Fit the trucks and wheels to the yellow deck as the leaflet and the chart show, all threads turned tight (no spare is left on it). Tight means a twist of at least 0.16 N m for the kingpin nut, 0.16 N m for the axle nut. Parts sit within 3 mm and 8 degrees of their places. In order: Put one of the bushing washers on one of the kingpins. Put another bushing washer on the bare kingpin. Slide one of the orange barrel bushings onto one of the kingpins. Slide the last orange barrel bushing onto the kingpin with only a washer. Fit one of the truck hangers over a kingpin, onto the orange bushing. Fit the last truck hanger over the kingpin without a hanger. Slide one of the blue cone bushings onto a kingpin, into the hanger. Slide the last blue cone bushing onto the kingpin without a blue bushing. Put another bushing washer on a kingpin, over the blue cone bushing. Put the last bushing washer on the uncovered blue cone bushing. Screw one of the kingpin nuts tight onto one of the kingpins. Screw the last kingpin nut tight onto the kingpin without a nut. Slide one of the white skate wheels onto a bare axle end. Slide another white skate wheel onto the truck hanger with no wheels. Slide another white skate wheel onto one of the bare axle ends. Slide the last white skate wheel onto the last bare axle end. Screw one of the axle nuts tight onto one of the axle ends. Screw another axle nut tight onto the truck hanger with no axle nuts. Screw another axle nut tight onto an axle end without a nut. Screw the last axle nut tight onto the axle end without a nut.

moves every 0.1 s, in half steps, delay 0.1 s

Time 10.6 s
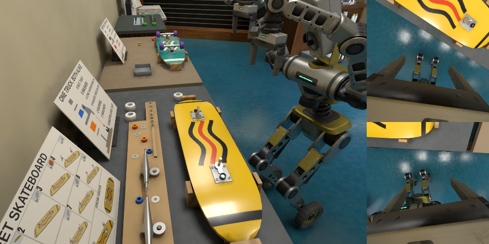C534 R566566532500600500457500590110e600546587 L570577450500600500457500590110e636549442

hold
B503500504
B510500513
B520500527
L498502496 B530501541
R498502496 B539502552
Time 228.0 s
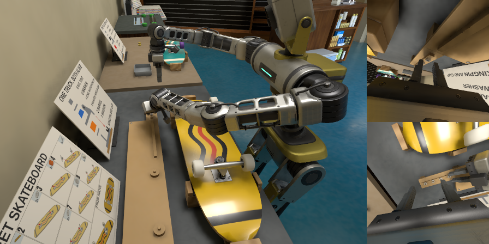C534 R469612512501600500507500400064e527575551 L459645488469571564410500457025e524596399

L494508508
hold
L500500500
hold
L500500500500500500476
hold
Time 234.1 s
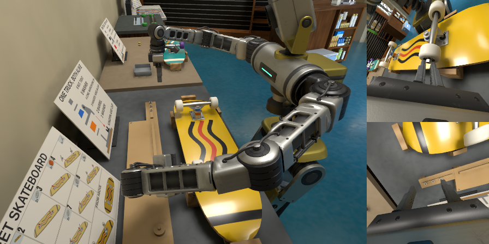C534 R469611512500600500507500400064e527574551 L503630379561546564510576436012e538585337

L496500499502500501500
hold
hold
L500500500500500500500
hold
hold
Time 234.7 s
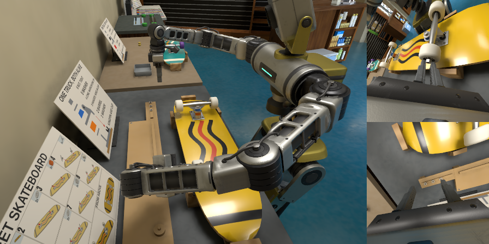C534 R469612512501600500507500400064e527574551 L503630379562545565510577437012e538585337

hold
L498500499500500500510
L498500499500500500504
hold
L500502500492490509500
L499502502479476520500
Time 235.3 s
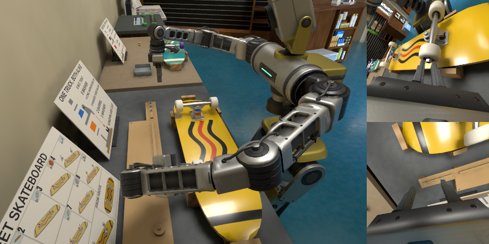C534 R469612512501600500507500400064e527574551 L502630378561545565510577437016e538585337

L500500500467464530500
L500500500460458540500
L499500497454456549500
L499500497450458555500
L500506507454464553500
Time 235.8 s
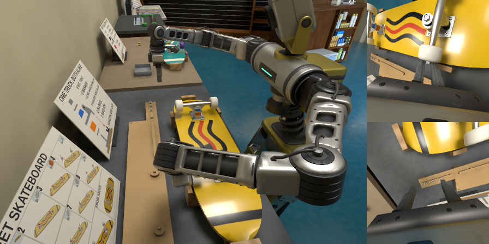C534 R469612512501600500507500400064e527574551 L502630378516582555513554417016e556574320

L497528525476480532500
L497546529493494510500
L500540514500500500500
L503510492
L506470470
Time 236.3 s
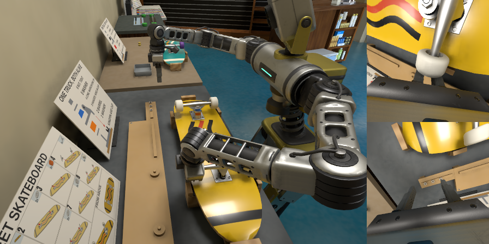C534 R469612512501600500507500400064e527574551 L502637381492591542514542411016e563572317

L507446466
L504454483
L500488510
L494532533e473502511
L494556537e465508515
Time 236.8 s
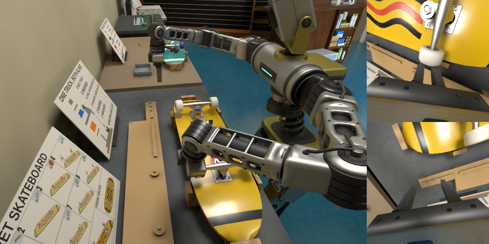C534 R469611512500600500507500400064e527574551 L503629378492591542514542410017e567570316

L498546520
L503514492
L506470470
L507444466
L503456485
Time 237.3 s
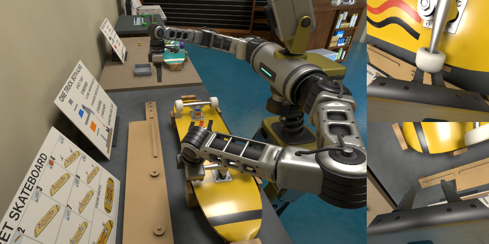C534 R469612513501600500507500400064e527575551 L502635379493590542514543411017e565571316

L498486510
L494532533
L494556537
L499546519
L502512494
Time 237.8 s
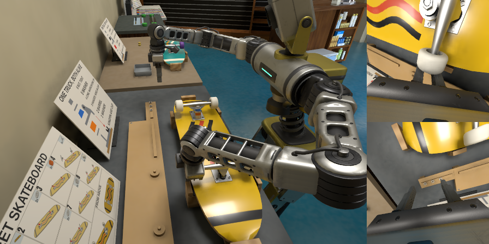C534 R469612512501600500507500400064e527575551 L502637381493591541514542410017e563571317

L506470470
L507444466
L503454485
L498488510
L494532533
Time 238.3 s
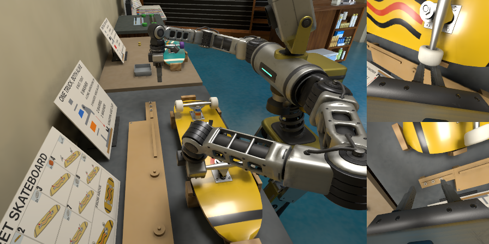C534 R469611512500600500507500400064e527574551 L503629377493590542514543411016e567570315

L494556537e469508513
L498546520
L502512494
L506470470
L506444467
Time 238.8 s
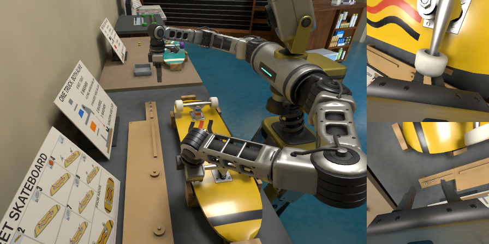C534 R469612512501600500507500400064e527574551 L502636380493590542514543411017e563572317

L503454485
L498488510
L494532533
L494556537
L498546520
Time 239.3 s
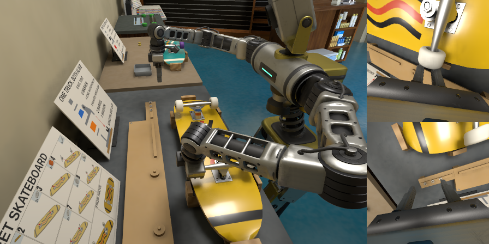C534 R469611512500600500507500400064e527574551 L502634380493591541514542410018e565570316

L501522498
hold
L501504496
hold
hold
L503470478
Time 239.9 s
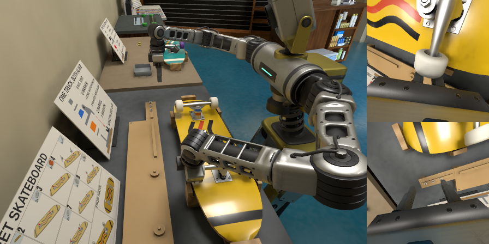C534 R469612512500600500507500400064e527574551 L502638381493590542514543411017e563572317

L507442466
L505446479
L499478504
L494524530
L493556539e465510515
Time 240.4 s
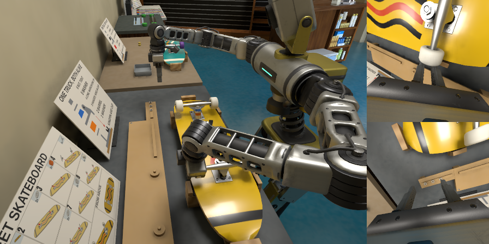C534 R469611512500600500507500400064e527574551 L503630378493591541514542410018e567570315

L497550525
L501520498
L505476475
L505444465
L502450480
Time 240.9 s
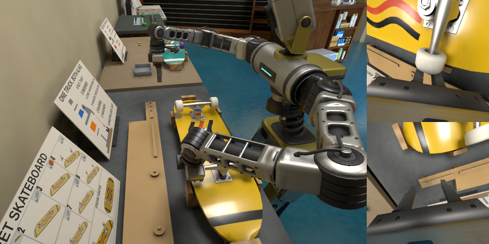C534 R469612512501600500507500400064e527574551 L502636380493590542514543411017e565572316

L499478504
L494524530
L493554539
L497550525
L503524492
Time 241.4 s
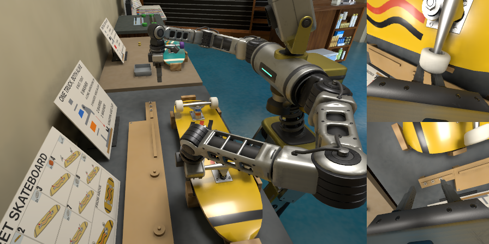C534 R469611512500600500507500400064e527574551 L502634381493591542514542411016e563571317

L506478470
L508444464
L504450481
L498478506e496488502
L495522528e476496510
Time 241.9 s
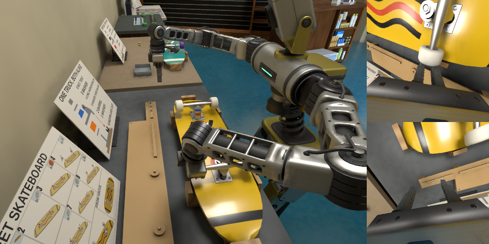C534 R469611512500600500507500400064e527574551 L503629377493591542514543411017e567571315

L492552540
L498550520
L503526495
L507490476
L507462473496500499500
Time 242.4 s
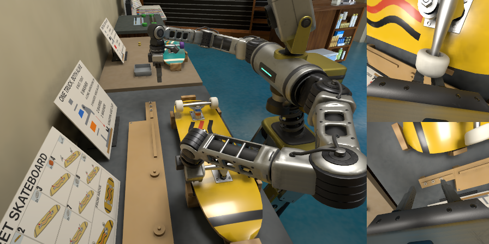C534 R469612512501600500507500400064e527574551 L502637381493591542514542411016e563572317

L504464483467500494500
L503482495436500490500
L503492499414500487500e391436573
L502494497411498487500
L501494498441500491500
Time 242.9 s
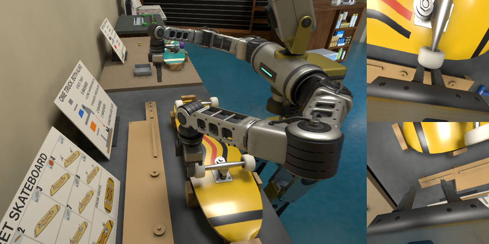C534 R469611512500600500507500400064e527574551 L503632377500600495516495401017e552563324

L500496500478500497500
hold
hold
hold
hold
L501500503500500500484
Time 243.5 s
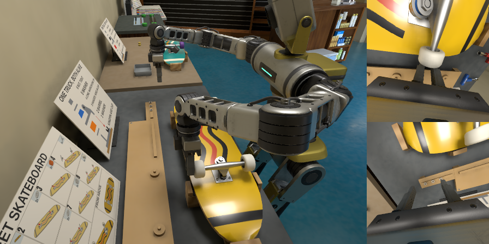C534 R469612512500600500507500400064e527574551 L503631376503597478516478404017e543558333

hold
hold
hold
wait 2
L500502507529500503500
L500502510559500509500
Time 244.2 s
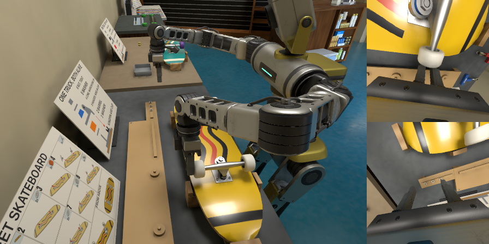C534 R469612512501600500507500400064e527574551 L503631376503598479516479403012e543558333

L499504512572500511500
L499502512568502511500
L499502509543502508500
L500500507519500504500
hold
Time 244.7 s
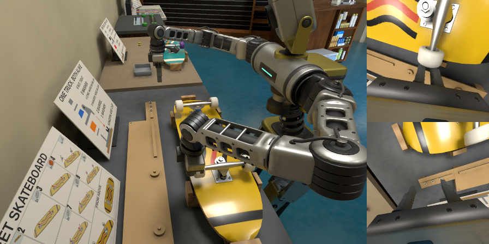C534 R469611512500600500507500400064e527574551 L503631377495596528515528405013e561568318

hold
L500500500500500500500
hold
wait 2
R500500500500500500460 L500500500500500500510
L500500500500500500506
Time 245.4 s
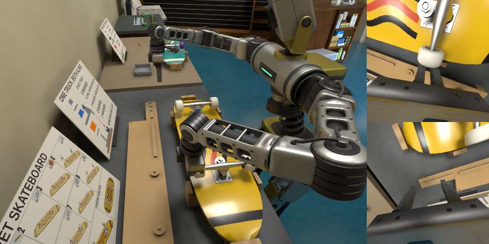C534 R469612512501600500507500400064e527574551 L503631378495596528515529405013e562568318

hold
hold
R500500500500502500500
R498504499496516502500 L497494501502500501500
R497508501493536503500 L494484498
